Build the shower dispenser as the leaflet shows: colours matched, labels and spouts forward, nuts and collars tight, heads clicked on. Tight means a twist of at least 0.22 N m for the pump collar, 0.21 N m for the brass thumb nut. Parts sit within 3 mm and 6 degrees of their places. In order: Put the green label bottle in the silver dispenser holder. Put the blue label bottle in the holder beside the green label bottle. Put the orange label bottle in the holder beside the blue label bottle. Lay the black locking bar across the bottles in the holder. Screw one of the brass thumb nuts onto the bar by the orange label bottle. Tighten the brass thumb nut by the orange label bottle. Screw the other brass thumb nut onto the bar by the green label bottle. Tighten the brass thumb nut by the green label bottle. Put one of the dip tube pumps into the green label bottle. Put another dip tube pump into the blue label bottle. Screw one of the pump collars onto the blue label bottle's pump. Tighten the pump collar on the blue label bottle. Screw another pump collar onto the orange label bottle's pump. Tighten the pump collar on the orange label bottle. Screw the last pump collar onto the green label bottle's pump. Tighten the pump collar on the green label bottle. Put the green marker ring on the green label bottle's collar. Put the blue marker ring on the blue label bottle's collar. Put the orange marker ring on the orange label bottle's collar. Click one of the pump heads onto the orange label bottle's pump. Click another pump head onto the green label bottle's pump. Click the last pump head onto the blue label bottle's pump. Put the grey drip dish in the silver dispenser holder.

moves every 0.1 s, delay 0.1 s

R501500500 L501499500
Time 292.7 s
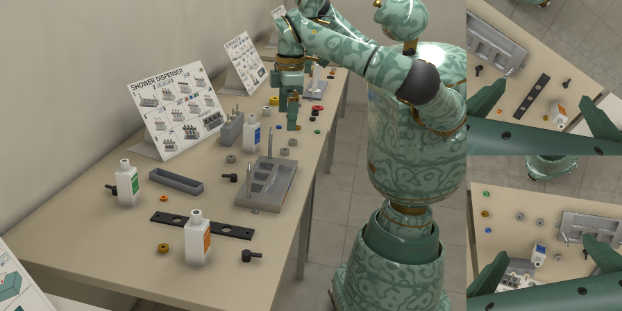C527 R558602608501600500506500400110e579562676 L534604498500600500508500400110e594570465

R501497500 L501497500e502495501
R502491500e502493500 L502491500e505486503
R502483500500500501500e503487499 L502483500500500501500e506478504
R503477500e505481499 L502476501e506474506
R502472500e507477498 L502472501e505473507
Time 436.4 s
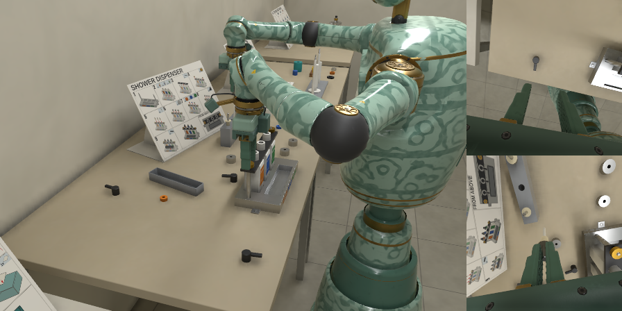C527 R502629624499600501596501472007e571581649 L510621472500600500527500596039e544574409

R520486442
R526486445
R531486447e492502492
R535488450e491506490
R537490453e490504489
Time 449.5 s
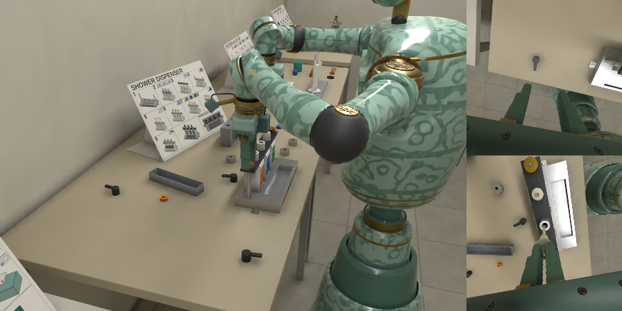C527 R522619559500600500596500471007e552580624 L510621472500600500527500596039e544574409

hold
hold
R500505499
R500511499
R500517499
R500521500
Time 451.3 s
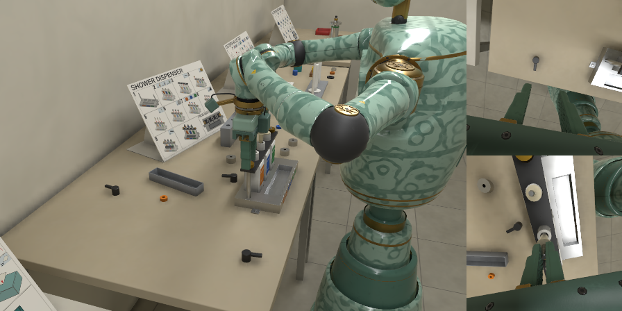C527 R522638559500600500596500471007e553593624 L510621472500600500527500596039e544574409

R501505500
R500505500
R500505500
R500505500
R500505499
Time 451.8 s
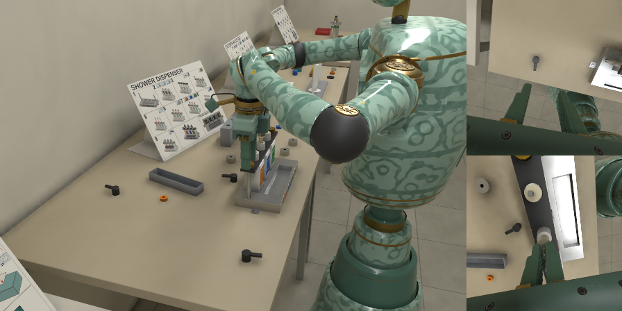C527 R522641559500600500596500471007e554594624 L510621472500600500527500596039e544574409

R500504499
R501504500e500498501
R500505500e501498502
R500505500
R500505499
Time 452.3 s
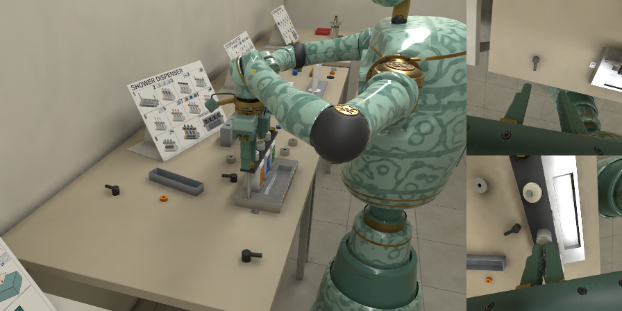C527 R522644559500600500596500471007e554594624 L510621472500600500527500596039e544574409

R500505500
R500505500
R500505500
R501504500
R501500500
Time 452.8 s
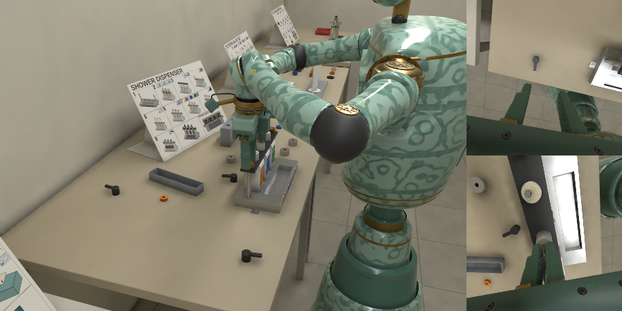C527 R522646559500600500596500471007e554596624 L510621472500600500527500596039e544574409

hold
hold
hold
R500500500
hold
R500500500500501500518
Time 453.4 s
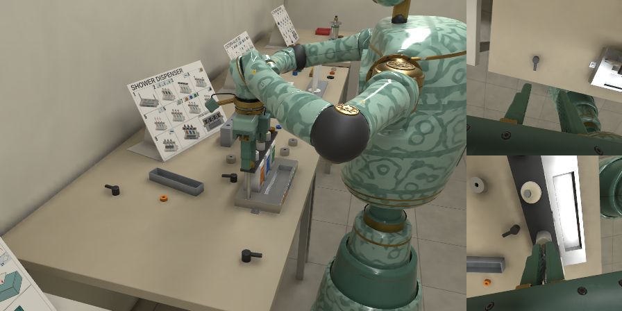C527 R522646559500600500596500471007e554596624 L510621472500600500527500596039e544574409

hold
hold
hold
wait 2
R501484500
R500470504
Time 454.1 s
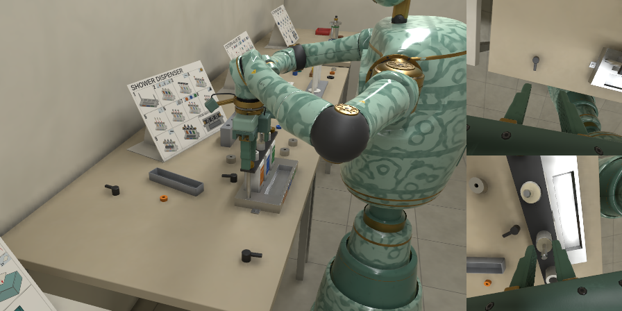C527 R522646559500600500595500470025e554596624 L510621472500600500527500596039e544574409

R497469524
R494476546500500500509
R492482558
R491485561
R491489561
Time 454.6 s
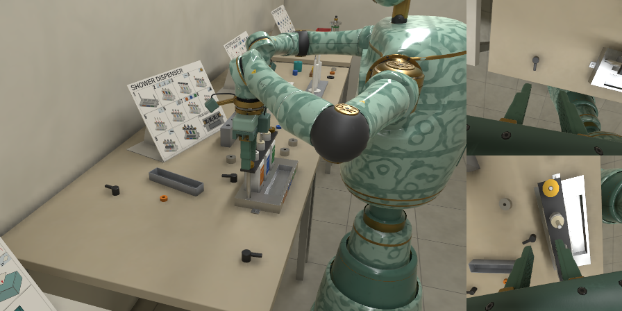C527 R519632579500600499595500470034e559586636 L510621472500600500527500596039e544574409

R491492561
R491496561
R491499561
R490504561501500500500
R490508561
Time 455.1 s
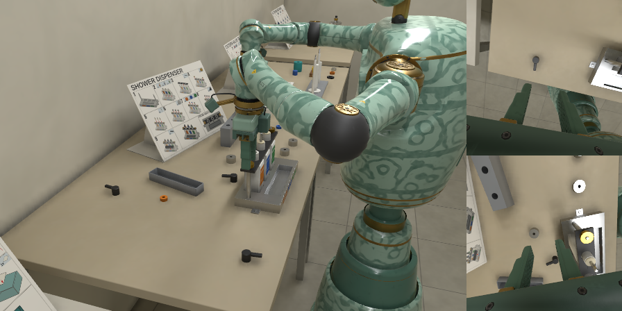C527 R514630612500600499595500470034e573581651 L510621472500600500527500596039e544574409

R490513560
R491518560
R491522558
R491524556
R491526556
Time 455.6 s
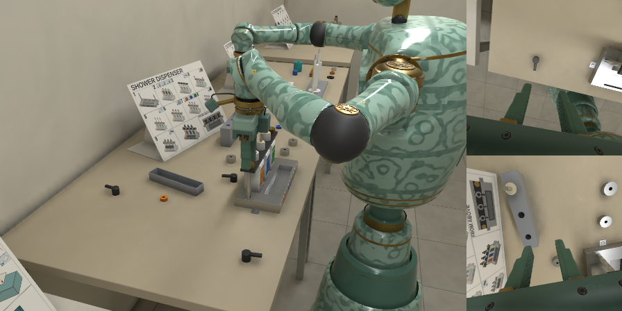C527 R509639644500600499595499470034e580582656 L510621472500600500527500596039e544574409

R491527554
R492526542
R494523530
R497514515
R499505504
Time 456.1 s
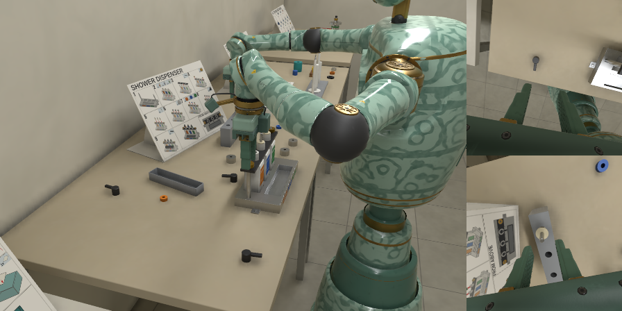C527 R505652667501600499595499470034e575587652 L509621472500600500527500596039e544574409

hold
hold
R500500500
R500501501
R500502501
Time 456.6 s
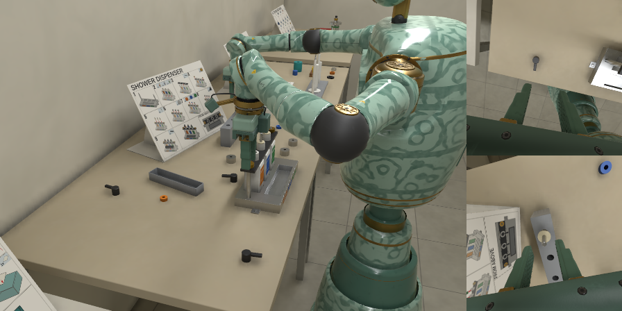C527 R505652668500600500595500470034e575588651 L510621472500600500527500596039e544574409

R500504500
R500505500
R500505500
R500504500
R500504499
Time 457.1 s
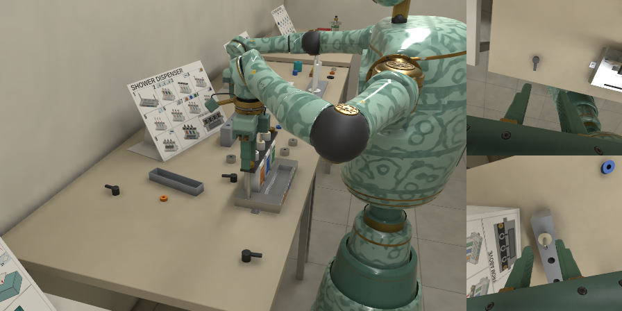C527 R505655668500600500595500470034e574589651 L510621472500600500527500596039e544574409

R500505499
R500505500
R500504500
R500504500
R501505500
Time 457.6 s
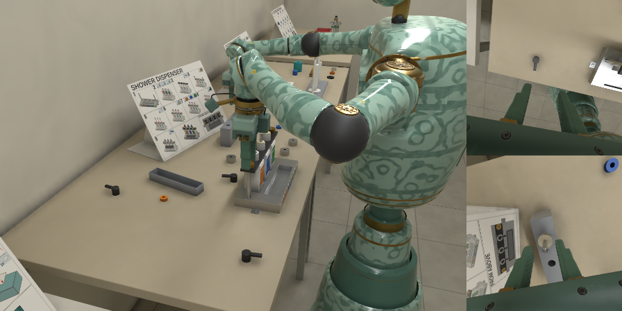C527 R504657668500600500595500470034e574590650 L510621472500600500527500596039e544574409

R501505500
R500505500
R500505500
R501504500
R501502500
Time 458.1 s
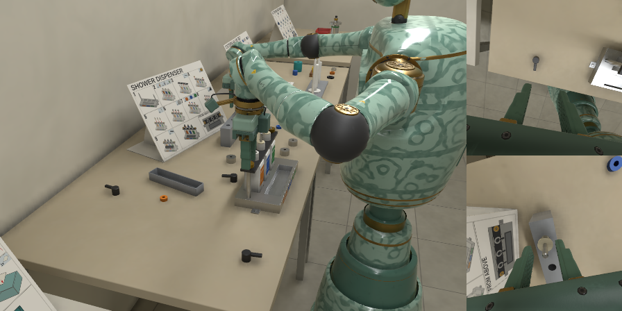C527 R505660668500600500595500470034e573592649 L510621472500600500527500596039e544574409

hold
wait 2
R500500501500500500466
hold
R501499501
hold
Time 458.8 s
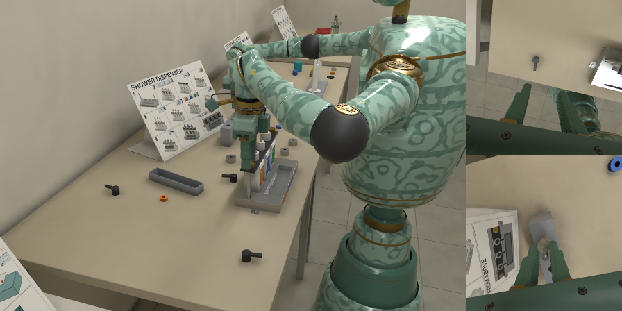C527 R505661668500600500595500470008e573592649 L510621472500600500527500596039e544574409

hold
hold
R500484500
R500467500
R500451500
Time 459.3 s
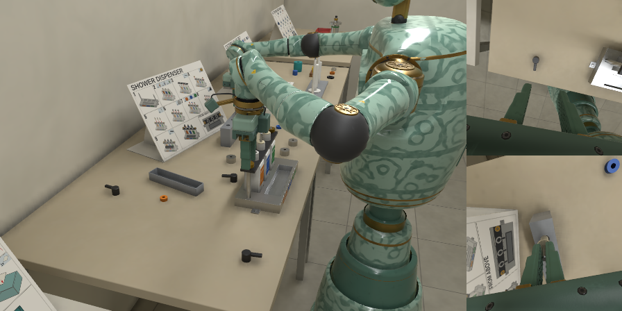C527 R505656669500600500595500470007e573591650 L509621472500600500527500596039e544574409

R501445496
R504454478
R505469457
R506481444
R506487439
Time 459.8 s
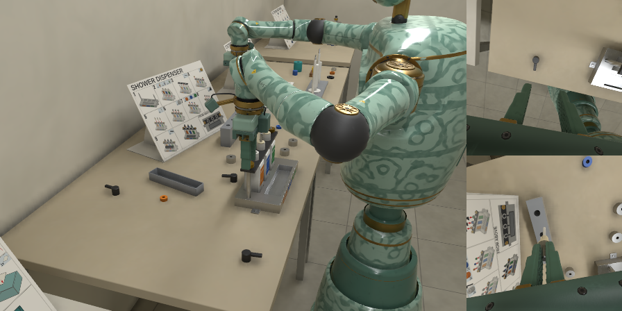C527 R506634656499600501595501470007e578580655 L510621472500600500527500596039e544574409

R506489438
R506490438
R507491437
R507491437
R506491437
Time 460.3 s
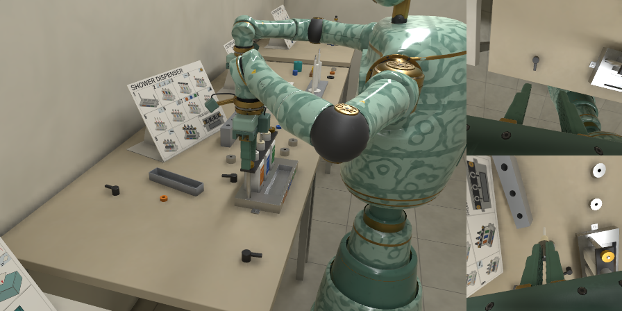C527 R509629623500600501595501470007e576579653 L510621472500600500527500596039e544574409

R506491437
R506491437
R506491438
R506491438e473503469
R506491438
